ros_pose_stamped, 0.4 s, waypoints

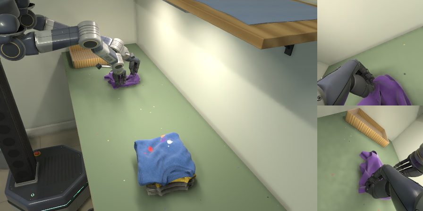R 521 45 797, 0 1 -100, 20 98 1, 0, tips 15 38 125, 22 52 126, 5 50 125, -13 47 122, -28 48 109. L 650 120 825, 1 0 -100, -88 -47 -1, 0, tips 15 -32 124, 21 -47 125, 4 -46 125, -13 -47 122, -28 -49 109. Base. Camera 336 -1324 1563, 26 79 -56, 95 -30 1
right_pose: {position: {x: 0.5210, y: 0.0455, z: 0.7974}, orientation: {x: 0.102, y: 0.995, z: 0.003, w: 0.001}}
right_gripper: {position: 0.0000}
right_thumb: {thumb_x: 0.0150, thumb_y: 0.0384, thumb_z: 0.1252}
right_index: {index_x: 0.0220, index_y: 0.0515, index_z: 0.1259}
right_middle: {middle_x: 0.0045, middle_y: 0.0505, middle_z: 0.1253}
right_ring: {ring_x: -0.0128, ring_y: 0.0468, ring_z: 0.1218}
right_little: {little_x: -0.0278, little_y: 0.0484, little_z: 0.1089}
left_pose: {position: {x: 0.6497, y: 0.1204, z: 0.8251}, orientation: {x: -0.859, y: 0.513, z: -0.003, w: 0.003}}
left_gripper: {position: 0.0000}
left_thumb: {thumb_x: 0.0149, thumb_y: -0.0324, thumb_z: 0.1239}
left_index: {index_x: 0.0210, index_y: -0.0473, index_z: 0.1247}
left_middle: {middle_x: 0.0037, middle_y: -0.0458, middle_z: 0.1249}
left_ring: {ring_x: -0.0125, ring_y: -0.0473, ring_z: 0.1220}
left_little: {little_x: -0.0278, little_y: -0.0491, little_z: 0.1095}
base: {forward: 0.0000, left: 0.0000, turn_left: 0.000}

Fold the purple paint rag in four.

right_pose: {position: {x: 0.5140, y: 0.0435, z: 0.8194}, orientation: {x: 0.091, y: 0.996, z: 0.001, w: 0.000}}
right_thumb: {thumb_x: 0.0160, thumb_y: 0.0528, thumb_z: 0.1204}
right_index: {index_x: 0.0207, index_y: 0.0431, index_z: 0.1226}
right_middle: {middle_x: 0.0042, middle_y: 0.0481, middle_z: 0.1241}
right_ring: {ring_x: -0.0127, ring_y: 0.0473, ring_z: 0.1218}
right_little: {little_x: -0.0277, little_y: 0.0490, little_z: 0.1089}
left_pose: {position: {x: 0.6497, y: 0.1198, z: 0.8253}, orientation: {x: -0.859, y: 0.511, z: -0.001, w: 0.002}}
left_gripper: {position: 0.0001}
left_thumb: {thumb_x: 0.0159, thumb_y: -0.0426, thumb_z: 0.1210}
left_index: {index_x: 0.0202, index_y: -0.0414, index_z: 0.1227}
left_middle: {middle_x: 0.0041, middle_y: -0.0441, middle_z: 0.1241}
left_ring: {ring_x: -0.0125, ring_y: -0.0476, ring_z: 0.1220}
left_little: {little_x: -0.0277, little_y: -0.0499, little_z: 0.1094}
base: {forward: 0.0000, left: 0.0006, turn_left: 0.000}
